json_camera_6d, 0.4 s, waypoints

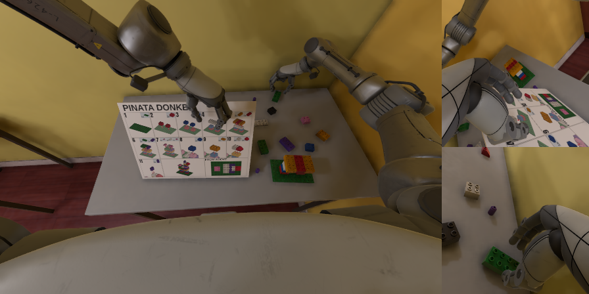R 299 -292 811, 0 50 87, -90 -38 22, 44, tips 14 21 134, 26 81 136, 7 81 135, -11 43 71. L -35 -75 455, 0 49 87, -97 -21 12, 42, tips 14 -22 134, 26 -80 135, 7 -80 135, -11 -43 71. Base. Camera 614, 0 -49 -87
{"right": {"position": [0.299, -0.292, 0.811], "rotation": [-0.437, 0.780, -0.447, -0.899, -0.380, 0.216], "gripper": 0.044, "thumb": [0.014, 0.021, 0.134], "index": [0.026, 0.081, 0.136], "middle": [0.007, 0.081, 0.135], "ring": [-0.011, 0.043, 0.071]}, "left": {"position": [-0.035, -0.075, 0.455], "rotation": [-0.242, 0.844, -0.478, -0.970, -0.211, 0.118], "gripper": 0.042, "thumb": [0.014, -0.022, 0.134], "index": [0.026, -0.080, 0.135], "middle": [0.007, -0.080, 0.135], "ring": [-0.011, -0.043, 0.071]}, "base": [0.000, 0.000, 0.000]}

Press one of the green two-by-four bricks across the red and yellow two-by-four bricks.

{"right": {"position": [0.298, -0.282, 0.828], "rotation": [-0.438, 0.781, -0.446, -0.899, -0.380, 0.217], "gripper": 0.023, "thumb": [0.016, 0.040, 0.130], "index": [0.025, 0.071, 0.134], "middle": [0.007, 0.072, 0.133], "ring": [-0.011, 0.044, 0.070]}, "left": {"position": [-0.035, -0.075, 0.455], "rotation": [-0.242, 0.844, -0.478, -0.970, -0.211, 0.118], "gripper": 0.042, "thumb": [0.014, -0.021, 0.134], "index": [0.026, -0.080, 0.135], "middle": [0.007, -0.080, 0.135], "ring": [-0.011, -0.043, 0.071]}, "base": [0.000, 0.000, 0.000]}
